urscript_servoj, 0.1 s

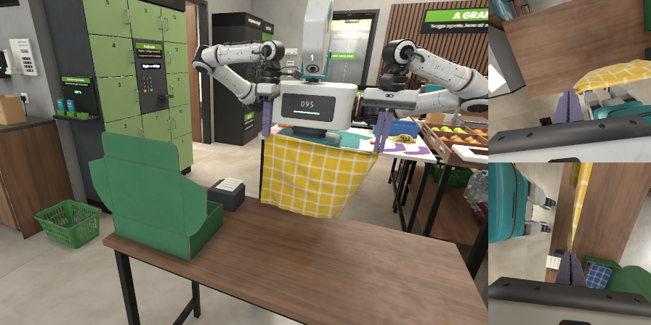R joints 127 29 -94 107 124 -95 164, 353 -88 325, 0 -2 -100, 100 9 0, 2. L joints 121 60 -88 116 118 -109 -123, 346 263 325, 0 1 -100, -8 -100 -1, 2. Torso joints 403. Base. Camera 1186 205 558, -85 -38 -36, -42 91 2
servoj([2.2100, 0.5013, -1.6435, 1.8721, 2.1708, -1.6502, 2.8539]) # right
rq_move(250) # right
servoj([2.1185, 1.0427, -1.5276, 2.0280, 2.0639, -1.9080, -2.1504]) # left
rq_move(250) # left
set_torso([0.403])
set_base([0.000, 0.000, 0.0000])

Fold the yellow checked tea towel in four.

servoj([2.1996, 0.5017, -1.6476, 1.8923, 2.1614, -1.6320, 2.8669]) # right
rq_move(251) # right
servoj([2.1230, 1.0556, -1.5509, 2.0516, 2.0602, -1.8868, -2.0005]) # left
set_base([0.000, 0.000, 0.0002])
